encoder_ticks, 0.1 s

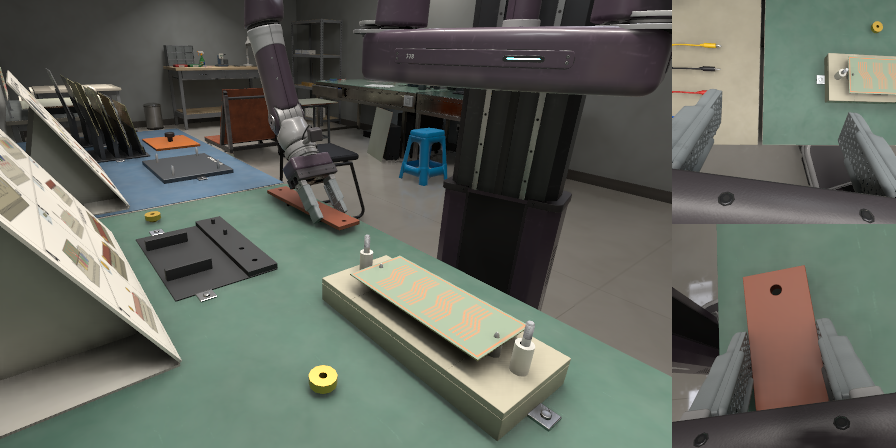R joints 75 51 66 78 40 30 -14, 151 -251 22, 16 65 -74, 97 -23 0, 51. L joints 63 -6 36 117 54 46 50, 300 377 352, 53 -23 -82, -40 -92 -1, 94. Torso joints 888. Base. Camera 749 232 324, -73 -56 -39, -62 79 2
2898,2627,2798,2933,2505,2389,1887,51,2766,1975,2452,3383,2663,2566,2618,94,888,0,0,2048

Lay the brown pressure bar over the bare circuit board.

2862,2548,2821,2987,2548,2387,1880,42,2766,1976,2452,3381,2663,2566,2618,94,888,0,0,2048
